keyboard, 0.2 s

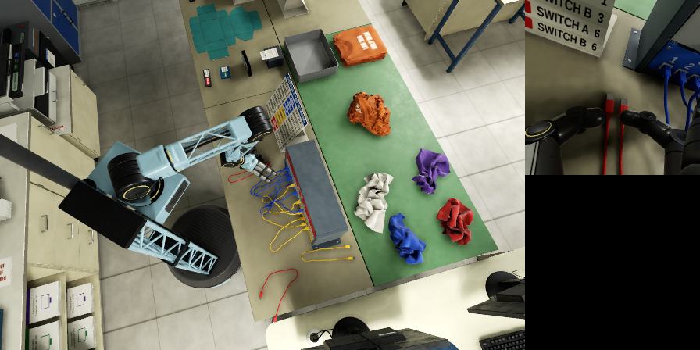R -69 1629 721, 69 70 19, 45 -20 -87, 20, tips 0 -23 158, 30 123 158, 0 20 160, -30 125 157. Camera 1659, -5 93 37, 100 5 0

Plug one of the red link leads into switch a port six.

> d2 f11 w2 x1
